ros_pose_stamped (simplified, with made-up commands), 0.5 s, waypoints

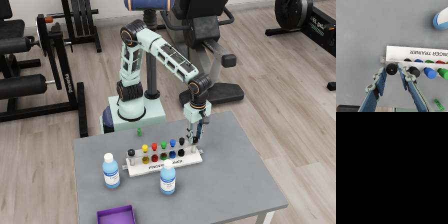R 406 212 1009, -1 0 -100, 33 -94 0, 34. Base. Camera 1325 -162 2034, -72 20 -67, 26 97 1
pose: {position: {x: 0.4055, y: 0.2123, z: 1.0086}, orientation: {x: -0.986, y: -0.168, z: 0.004, w: 0.001}}
gripper: {position: 0.0345}
base: {forward: 0.0000, left: 0.0000, turn_left: 0.000}

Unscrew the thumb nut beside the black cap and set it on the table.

pose: {position: {x: 0.4084, y: 0.2127, z: 1.0086}, orientation: {x: -0.955, y: 0.295, z: -0.001, w: 0.002}}
gripper: {position: 0.0387}
